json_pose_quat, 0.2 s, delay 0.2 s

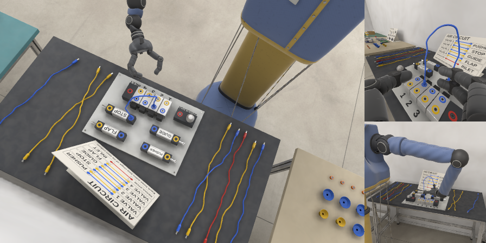R 518 -407 198, 59 77 -24, 80 -60 0, 56, tips 0 -40 164, 15 38 166, -15 38 166. Base. Camera 972 -28 1251, -32 -11 -94, -57 82 10
{"arm": {"position": [0.518, -0.407, 0.198], "rotation": [0.272, -0.705, -0.352, -0.552], "gripper": 0.056, "thumb": [0.000, -0.040, 0.164], "index": [0.015, 0.038, 0.166], "middle": [-0.015, 0.038, 0.166]}, "base": [0.000, 0.000, 0.000]}

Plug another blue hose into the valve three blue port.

{"arm": {"position": [0.423, -0.369, 0.226], "rotation": [0.197, -0.747, -0.272, -0.574], "index": [0.015, 0.039, 0.166]}}
